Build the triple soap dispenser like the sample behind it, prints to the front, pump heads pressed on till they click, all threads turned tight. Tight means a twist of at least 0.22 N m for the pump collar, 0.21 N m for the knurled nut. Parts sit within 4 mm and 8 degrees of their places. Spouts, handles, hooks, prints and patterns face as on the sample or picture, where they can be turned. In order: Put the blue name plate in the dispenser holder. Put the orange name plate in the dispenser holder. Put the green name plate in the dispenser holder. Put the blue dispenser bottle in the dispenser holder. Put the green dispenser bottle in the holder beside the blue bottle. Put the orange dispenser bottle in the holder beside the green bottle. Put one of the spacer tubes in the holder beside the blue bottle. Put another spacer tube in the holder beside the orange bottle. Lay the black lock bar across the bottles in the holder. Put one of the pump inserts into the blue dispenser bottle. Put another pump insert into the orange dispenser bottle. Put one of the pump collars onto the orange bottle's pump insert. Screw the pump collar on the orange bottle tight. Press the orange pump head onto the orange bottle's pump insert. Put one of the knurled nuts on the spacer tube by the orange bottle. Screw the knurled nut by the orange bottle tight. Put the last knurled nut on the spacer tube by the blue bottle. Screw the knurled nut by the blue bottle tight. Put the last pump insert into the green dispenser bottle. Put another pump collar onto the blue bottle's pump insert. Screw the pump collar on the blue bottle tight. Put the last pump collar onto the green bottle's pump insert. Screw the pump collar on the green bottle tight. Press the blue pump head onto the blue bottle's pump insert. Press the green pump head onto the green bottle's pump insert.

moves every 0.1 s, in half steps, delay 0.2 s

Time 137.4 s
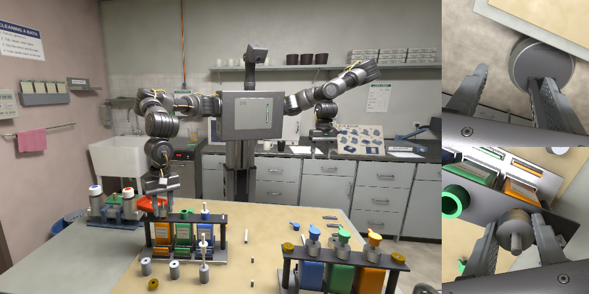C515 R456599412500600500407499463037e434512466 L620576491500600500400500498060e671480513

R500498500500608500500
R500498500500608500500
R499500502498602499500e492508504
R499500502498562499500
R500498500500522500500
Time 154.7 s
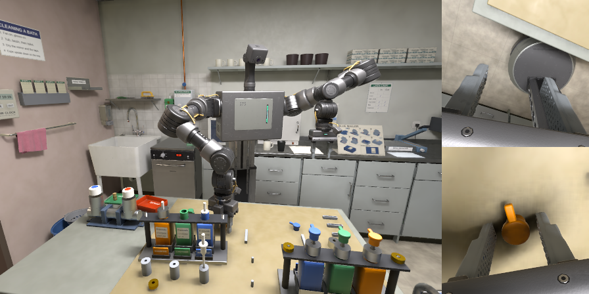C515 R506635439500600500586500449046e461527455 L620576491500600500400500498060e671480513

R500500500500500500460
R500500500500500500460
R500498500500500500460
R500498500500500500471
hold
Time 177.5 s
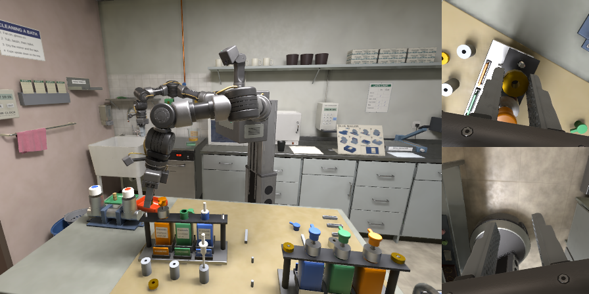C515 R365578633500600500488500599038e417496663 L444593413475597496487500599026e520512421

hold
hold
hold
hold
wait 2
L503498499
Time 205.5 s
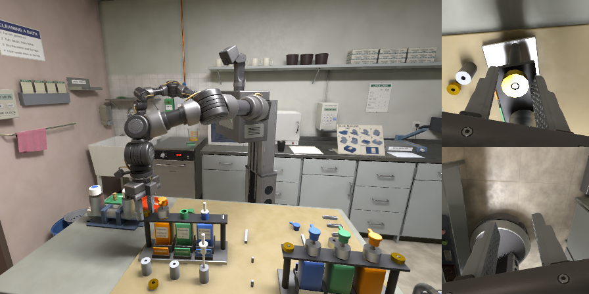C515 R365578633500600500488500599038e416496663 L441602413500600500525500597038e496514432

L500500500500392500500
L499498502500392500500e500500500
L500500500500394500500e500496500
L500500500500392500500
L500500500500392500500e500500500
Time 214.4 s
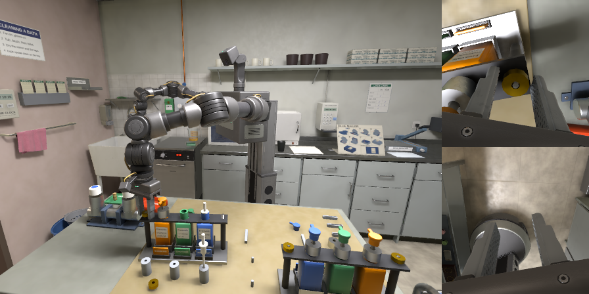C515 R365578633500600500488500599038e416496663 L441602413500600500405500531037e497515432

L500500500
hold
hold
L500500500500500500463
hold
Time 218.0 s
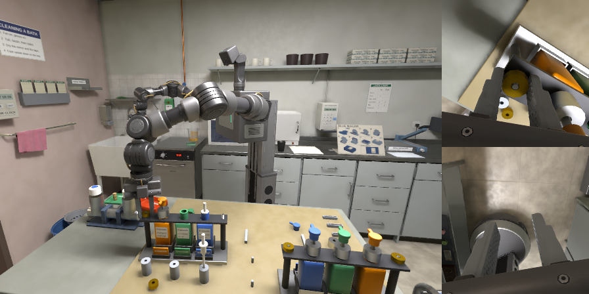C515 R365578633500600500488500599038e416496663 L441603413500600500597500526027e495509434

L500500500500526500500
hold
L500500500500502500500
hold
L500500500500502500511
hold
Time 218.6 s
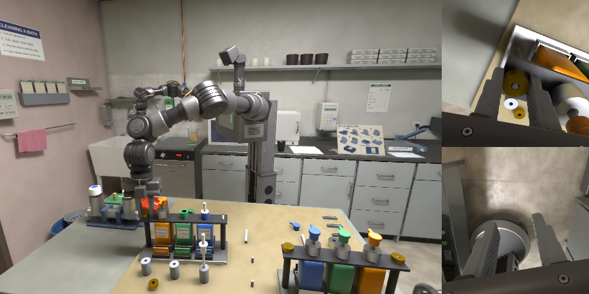C515 R365578633500600500488500599038e416496663 L441603413500600500600500509026e495508434

hold
hold
hold
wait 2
L501476498500498500500
L498452495499494502500
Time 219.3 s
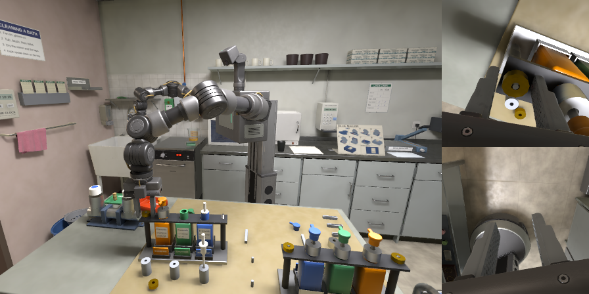C515 R365578633500600500488500599038e416496663 L441603413500600500600500508037e495507434

L492452480499482504500
L486468461501466504511
L480490440502446507500
L480512423501430511500
L491530416502418513500
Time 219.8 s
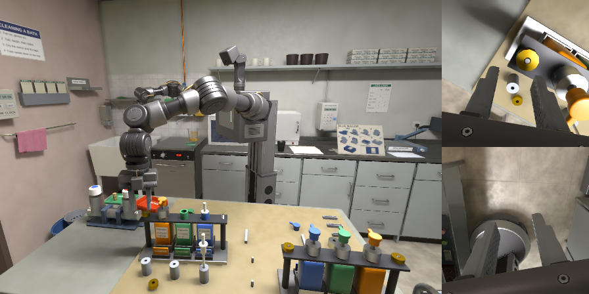C515 R365578633500600500488500599038e416496663 L439593405496600500594504534041e493506436

L505542417505410516500
L526552424509406518500e511574487
L545560431511406518500
L563572441513410517500
L573576449514414515500
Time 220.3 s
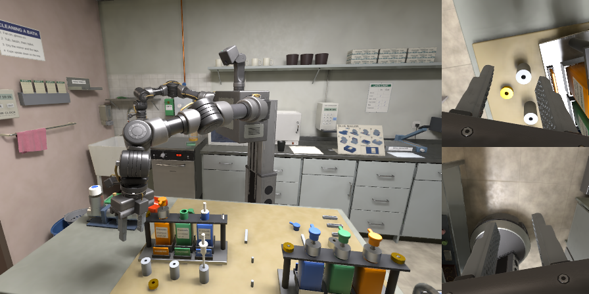C515 R365578633500600500488500599038e416496663 L442605384483599498537509592048e494524434

L567568464513432513500
L552556478509454511500
L529552491504476506500
L506548500
L497530503
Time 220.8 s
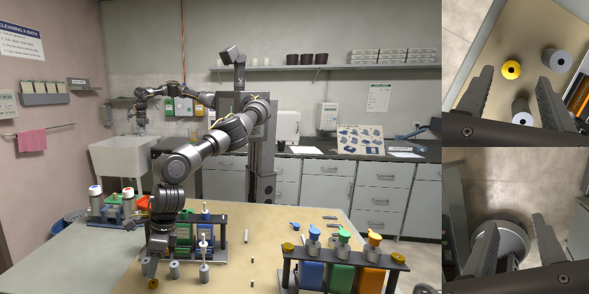C515 R365578633500600500488500599038e416496663 L458623375475597496482500598048e512536424

hold
L500500500
hold
hold
hold
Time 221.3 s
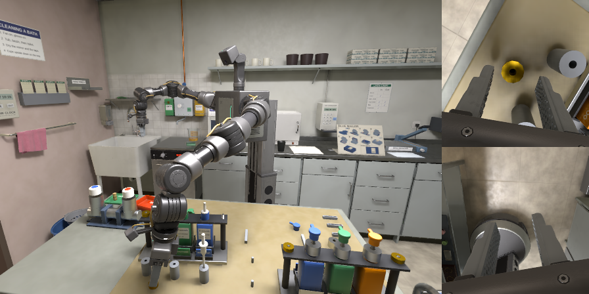C515 R365578633500600500488500599038e416496663 L457627376475597496482500598048e511539426

L492518497
L489536494
L493536495500498500500
L497526497
L501514498
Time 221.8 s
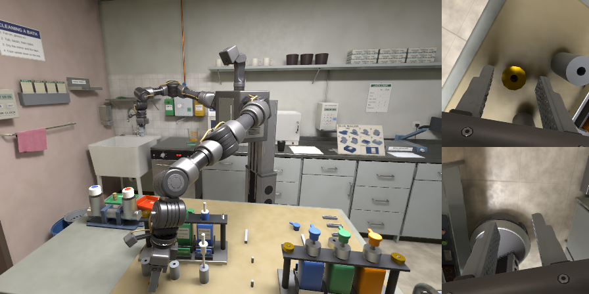C515 R365578633500600500488500599038e416496663 L456633375475597496482500598048e503545432

hold
hold
L500500500500500500460
L500500500500500500460
L500500500500500500460
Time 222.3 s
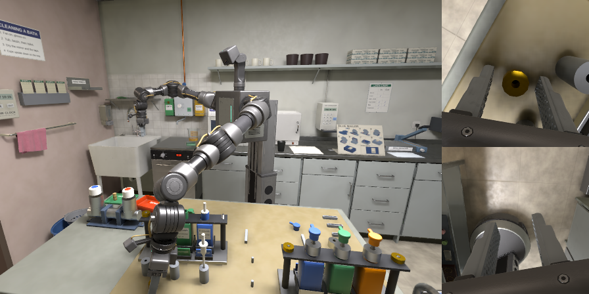C515 R365578633500600500488500599038e416496663 L456635375475597495481500598048e502547433

L502500501500500500463
hold
hold
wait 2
L500474500e523468476
L504444499
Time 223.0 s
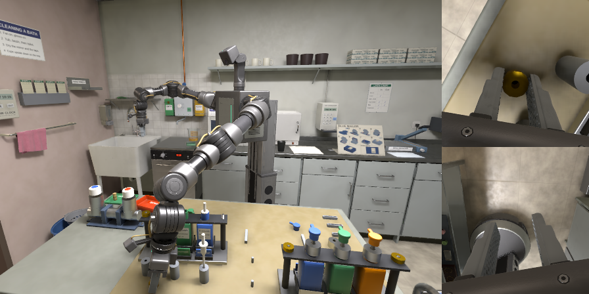C515 R365578633500600500488500599038e416496663 L456635375475597495481500598026e502547433

L522418497500494500500
L544408496500486500500
L561400496503480499500
L572400500503476499500
L576402505503472499500
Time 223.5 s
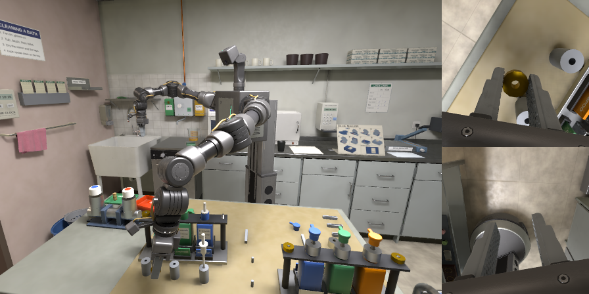C515 R365578633500600500488500599038e416496663 L462617374475597493474501597026e524529419

L580404513501468496500
L581420524501466496500
L581440536503462499500
L575464551502458501500
L571486565500458500500
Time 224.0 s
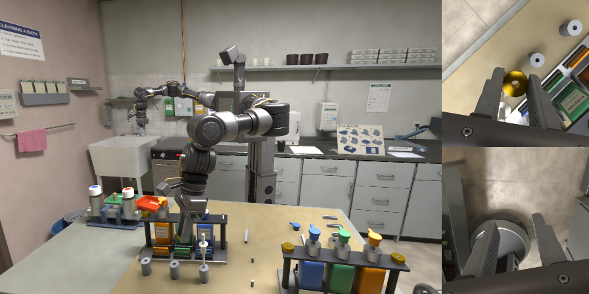C515 R365578633500600500488500599038e416496663 L483592377479597487448501586026e552520415

L563510581500458500500
L553526590502460501500
L536530578502468501500
L522526558502478501500
L510516533502488501500
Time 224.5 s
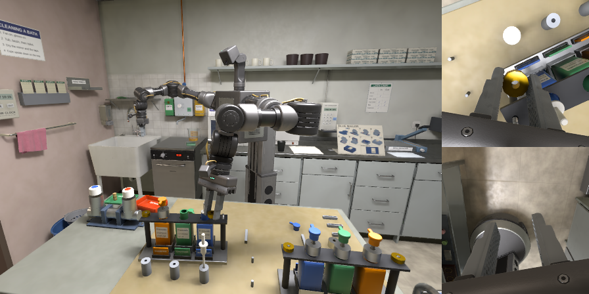C515 R365578633500600500488500599038e416496663 L500592397484596479421501561026e570521417

L502506511
hold
hold
L510504514
L516508527501498498500
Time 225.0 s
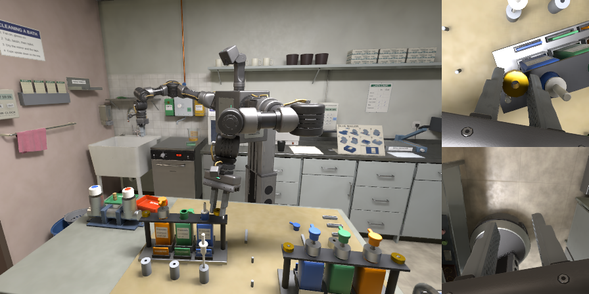C515 R365578633500600500488500599038e416496663 L502594402485596478416500554026e571521418

L520508528
L517508525
L511510517
L506510508
L502510505
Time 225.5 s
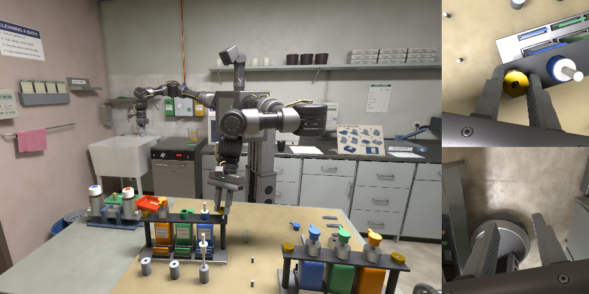C515 R365578633500600500488500599038e416496663 L506597408486597478416500554026e573522418

L501510503
L500508500
L501506503
hold
L499498502
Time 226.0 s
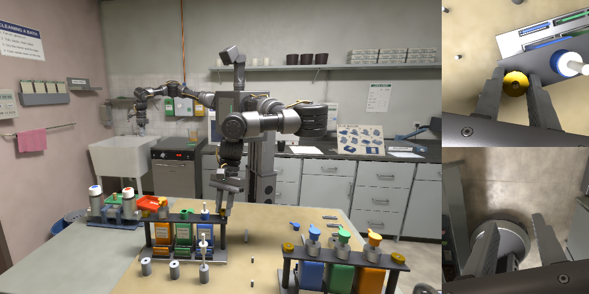C515 R365578633500600500488500599038e416496663 L506599409486597478416500554026e574522418

L500500500
hold
hold
L500502500
L500510500
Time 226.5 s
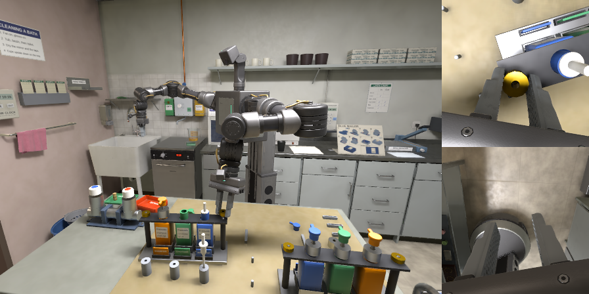C515 R365578633500600500488500599038e416496663 L506599409487597478416500554026e573522418

L502516501
hold
L501508503
hold
hold
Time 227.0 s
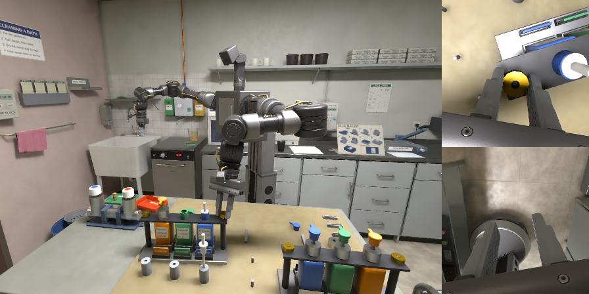C515 R365578633500600500488500599038e416496663 L506601409486597478416500554026e574522418

hold
L501486503
L500466500
L493458489
L489462482
L483472477
L481492474499502502500
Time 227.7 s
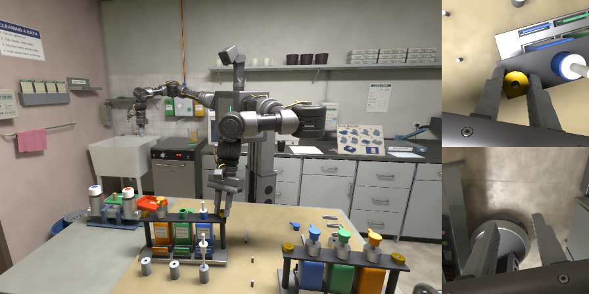C515 R365578632500600500487500599038e416496663 L504595406487597479416500554026e572522418

L484502478
hold
hold
hold
hold
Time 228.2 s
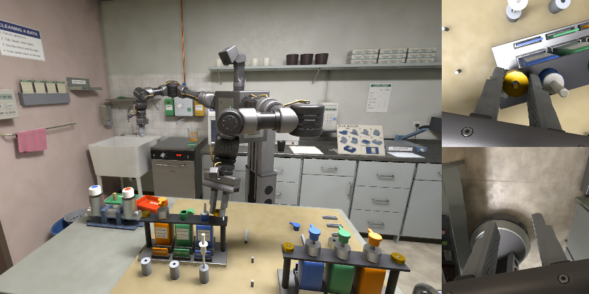C515 R365578632500600500488500599038e416496663 L501595402486597479416500555026e570522417

hold
L512506515500502500500
L525512526500504500500
L522510522500504500500
L513508513
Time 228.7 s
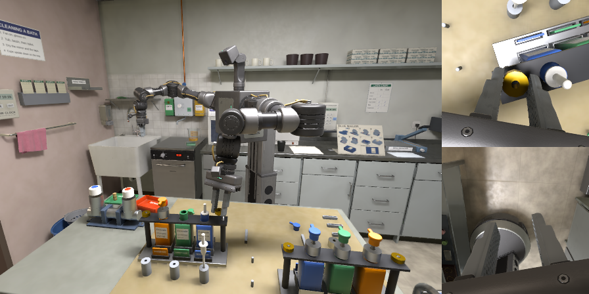C515 R365578633500600500488500599038e416496663 L504596405485597478417500556026e573522418

L504510506
L500512500
hold
L500502500
hold
